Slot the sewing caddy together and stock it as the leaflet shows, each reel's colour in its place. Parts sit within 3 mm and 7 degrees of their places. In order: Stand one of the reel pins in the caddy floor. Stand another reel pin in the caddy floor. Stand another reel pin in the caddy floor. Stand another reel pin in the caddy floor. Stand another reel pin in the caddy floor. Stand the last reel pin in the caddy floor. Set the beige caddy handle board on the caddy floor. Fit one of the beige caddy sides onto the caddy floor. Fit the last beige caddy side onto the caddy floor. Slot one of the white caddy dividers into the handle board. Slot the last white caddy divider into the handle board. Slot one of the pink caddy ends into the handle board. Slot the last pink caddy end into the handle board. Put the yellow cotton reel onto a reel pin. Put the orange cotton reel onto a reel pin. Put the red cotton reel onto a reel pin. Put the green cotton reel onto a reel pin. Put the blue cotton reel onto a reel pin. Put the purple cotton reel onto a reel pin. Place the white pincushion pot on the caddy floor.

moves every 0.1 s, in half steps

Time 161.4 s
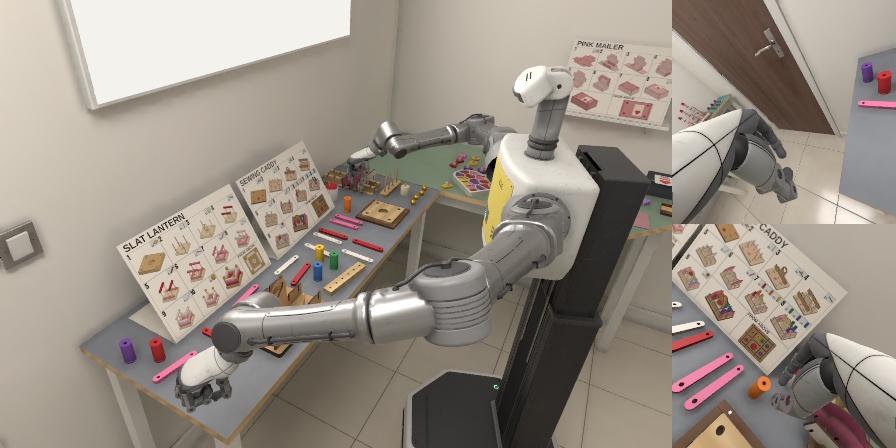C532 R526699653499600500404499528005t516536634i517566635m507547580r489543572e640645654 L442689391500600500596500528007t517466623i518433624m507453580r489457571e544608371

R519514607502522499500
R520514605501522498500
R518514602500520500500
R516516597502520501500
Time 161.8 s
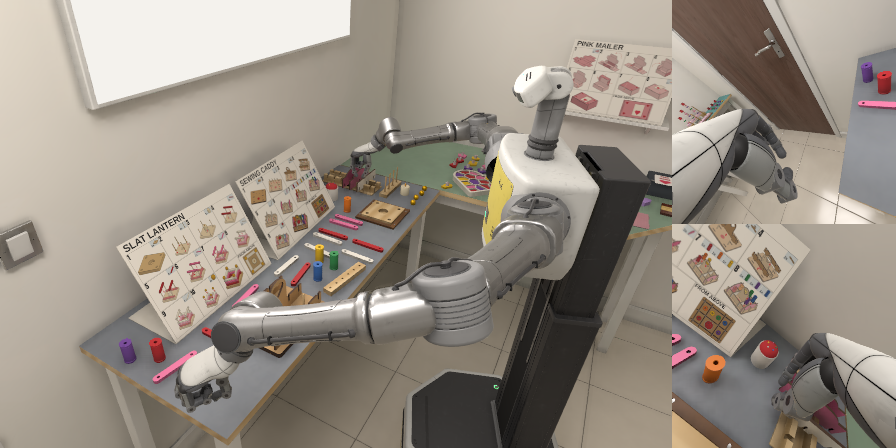C532 R530702676500600499409500542005t516536634i517566635m507547580r489543572e641644654 L442689391500600500596500528007t517466623i518433624m507453580r489457571e544608371

R510516579502516499500
R508516556502512499500
R505510528
R502502507502502501500
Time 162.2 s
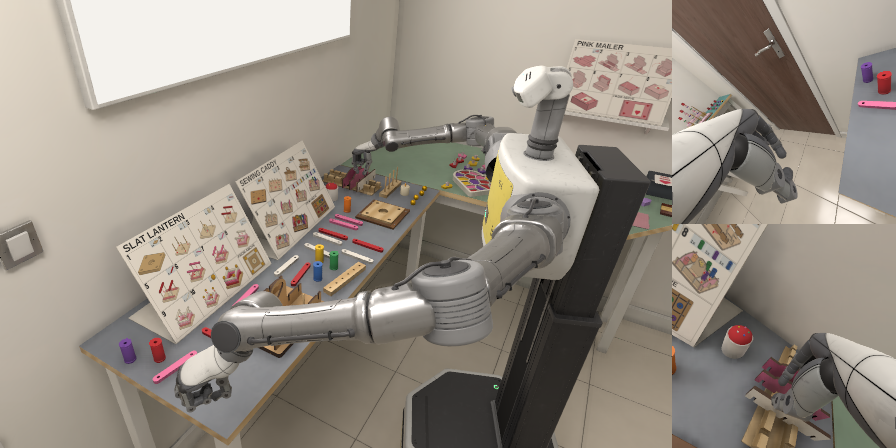C532 R531706689500600500414500551005t516536634i517566635m507547580r489543572e639646653 L442689391500600500596500528007t517466623i518433624m507453580r489457571e544608371

hold
hold
hold
hold
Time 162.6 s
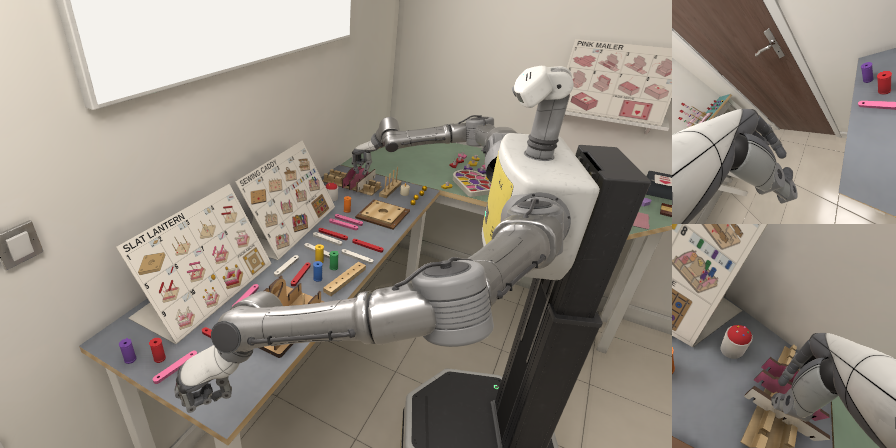C532 R531706689500600500414500551005t516536634i517566635m507547580r489543572e639647653 L442689391500600500596500528007t517466623i518433624m507453580r489457571e544608371

R501498496
R502498494
hold
hold
hold
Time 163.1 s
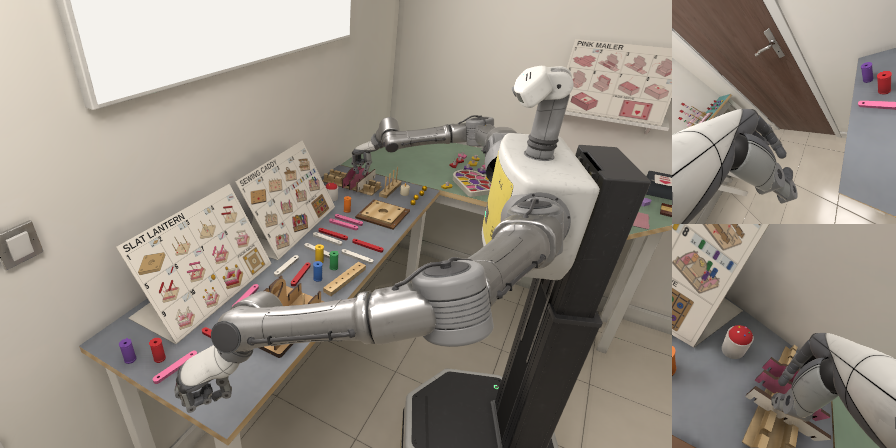C532 R531706689500600500414500551005t516536634i517566635m507547580r489543572e639647653 L442689391500600500596500528007t517466623i518433624m507453580r489457571e544608371

R502514499
R502532499
R502538499
R502534501
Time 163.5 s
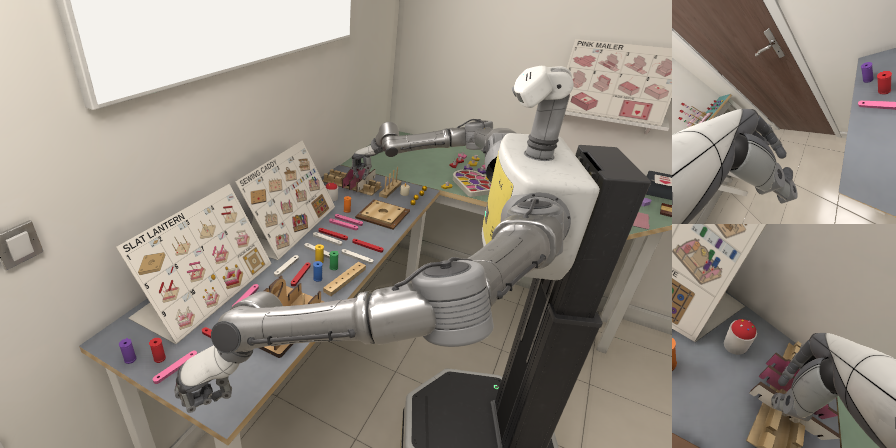C532 R531712689500600500414500551005t516536634i517566635m507547580r489543572e639650653 L442689391500600500596500528007t517466623i518433624m507453580r489457571e544608371

R502530499
R502524499
R502514499
hold
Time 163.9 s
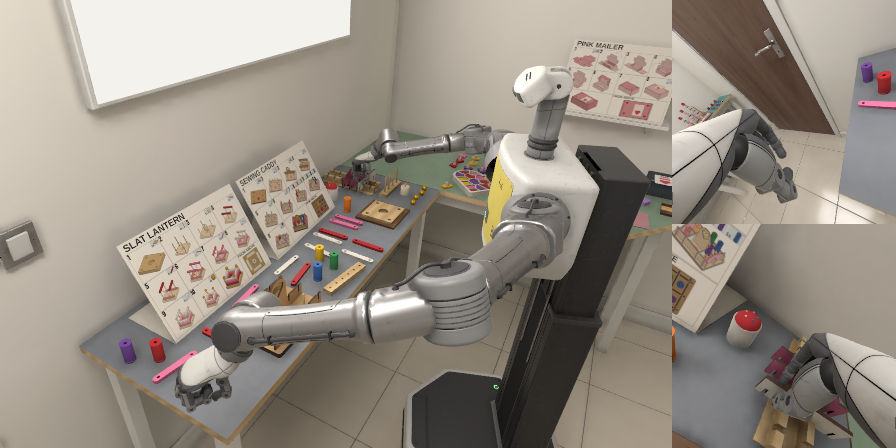C532 R531717689500600500414500551005t516536634i517566635m507547580r489543572e638654652 L442689391500600500596500528007t517466623i518433624m507453580r489457571e544608371

hold
hold
hold
hold
